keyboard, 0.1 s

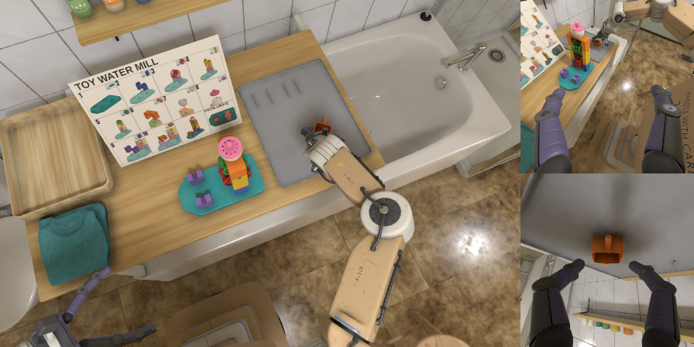R 194 967 462, 18 77 62, -96 0 29, 67, tips 0 -42 146, 0 41 147. L -250 665 -20, 66 52 54, 71 -21 -67, 126, tips 0 75 146, 0 -74 147. Base. Camera 1880, 0 95 32, 100 0 0

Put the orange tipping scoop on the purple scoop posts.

R> d2 f10 w5 x1 thumb 0 1 0 index 0 -1 0
